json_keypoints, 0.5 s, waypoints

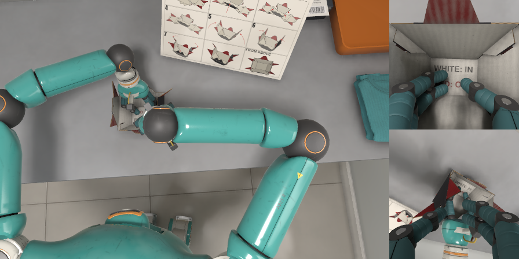R 440 -22 985, 30 22 -93, -64 77 -3, 23, tips 0 -20 146, 12 20 147, -12 19 146. L 490 42 841, -34 -12 -93, -8 99 -10, 18, tips 0 18 145, 12 -18 147, -12 -16 146. Base. Camera 242 -149 1772, 21 2 -98, 8 -100 0
{"right": {"points": [403.0, -48.2, 1096.8, 453.2, -38.6, 986.1, 425.9, -5.8, 984.8], "thumb": [0.0, -20.3, 145.9], "index": [11.5, 19.8, 146.5], "middle": [-11.5, 19.0, 146.2]}, "left": {"points": [530.2, 56.2, 953.2, 488.1, 60.7, 839.4, 491.3, 23.2, 843.0], "thumb": [0.0, 18.1, 145.4], "index": [11.5, -17.5, 146.7], "middle": [-11.5, -16.0, 146.2]}, "base": [0.0, 0.0, 0.000]}

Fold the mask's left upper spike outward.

{"right": {"points": [402.8, -61.5, 1094.8, 453.8, -50.0, 984.7, 426.6, -17.1, 983.8], "thumb": [0.0, -20.8, 145.2], "index": [11.5, 19.3, 146.4], "middle": [-11.5, 19.1, 146.2]}, "left": {"points": [529.2, 47.3, 955.3, 487.4, 52.8, 841.3, 490.8, 14.0, 844.9], "thumb": [0.0, 18.6, 145.9], "index": [11.5, -17.9, 147.0], "middle": [-11.5, -18.0, 148.2]}, "base": [-0.3, -0.1, 0.000]}
